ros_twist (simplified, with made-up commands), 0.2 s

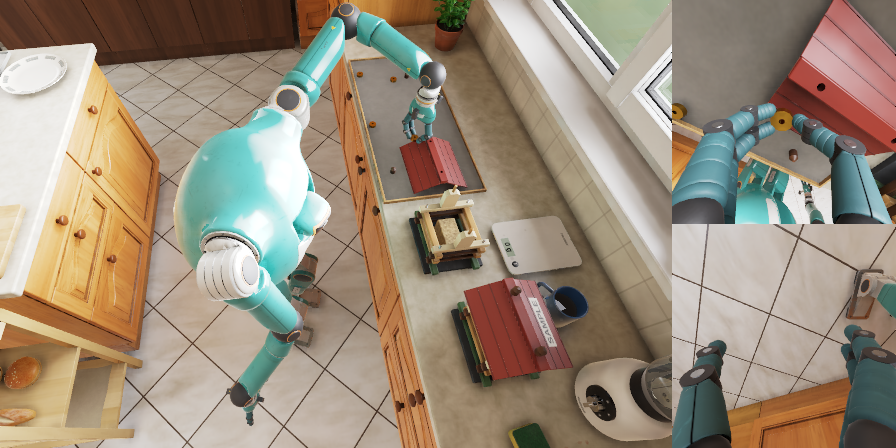R 3 -435 414, 0 0 -100, 0 100 0, 126, tips 0 -75 146, 12 74 147, -12 74 147. L 410 399 979, -1 -1 -100, 76 -65 0, 17, tips 0 17 145, 12 -17 147, -12 -17 146. Base. Camera 307 -484 1866, -9 49 -86, 98 18 0

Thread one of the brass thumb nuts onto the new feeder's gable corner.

right_twist: {linear: {x: 0.000, y: 0.000, z: 0.000}, angular: {x: 0.00, y: 0.00, z: 0.00}}
right_gripper: {position: 0.126}
right_thumb: {thumb_x: 0.000, thumb_y: 0.000, thumb_z: 0.000}
right_index: {index_x: 0.000, index_y: 0.000, index_z: 0.000}
right_middle: {middle_x: 0.000, middle_y: 0.000, middle_z: 0.000}
left_twist: {linear: {x: 0.146, y: -0.216, z: 0.067}, angular: {x: 0.01, y: 0.01, z: -0.11}}
left_gripper: {position: 0.002}
left_thumb: {thumb_x: 0.000, thumb_y: 0.000, thumb_z: 0.000}
left_index: {index_x: 0.000, index_y: 0.000, index_z: 0.000}
left_middle: {middle_x: 0.000, middle_y: 0.000, middle_z: 0.000}
cmd_vel: {linear: {x: 0.000, y: 0.000}, angular: {z: 0.00}}
